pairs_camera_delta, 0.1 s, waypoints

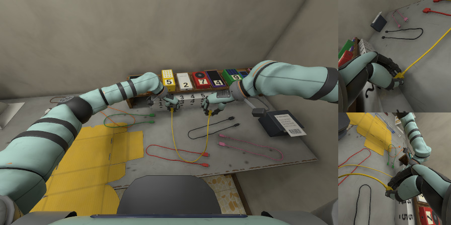R 159 0 440, 0 59 81, -94 -27 20, 8, tips 13 27 105, 20 48 106, 6 47 105. L 18 -15 623, 0 59 80, -100 -4 4, 11, tips 13 -26 104, 21 -50 105, 5 -50 105. Base. Head 0 48. Camera 539, 0 -59 -81

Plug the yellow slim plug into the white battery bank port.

R: grip=-8 thumb thumb_x=+2 thumb_y=+17 thumb_z=-6 index index_x=-2 index_y=-9 index_z=-3 middle middle_x=-1 middle_y=-7 middle_z=-3 | L: position x=-1 y=-2 z=+4 rotation rx=+0.2 ry=-0.2 rz=-0.1 grip=-11 thumb thumb_x=+1 thumb_y=-21 thumb_z=-8 index index_x=-2 index_y=+10 index_z=-3 middle middle_x=+0 middle_y=+10 middle_z=-5 | base forward=+1 left=+0 turn_left=+0.0 | head pan=+0.1 tilt=-0.5
